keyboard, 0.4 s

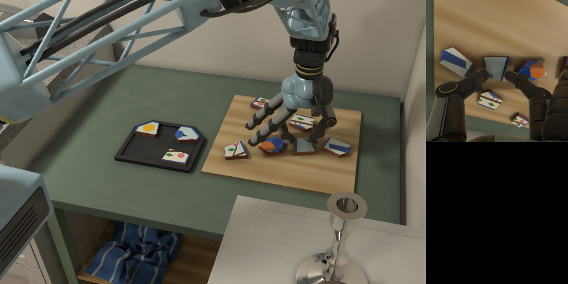R 195 763 947, 1 100 0, -100 1 -1, 29, tips 0 -27 176, 30 122 159, 0 25 178, -30 125 157. Camera 1587, -2 63 77, 100 3 0

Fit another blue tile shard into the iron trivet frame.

> f4 x11 thumb 0 6 0 index 0 -1 1 middle 0 -5 0
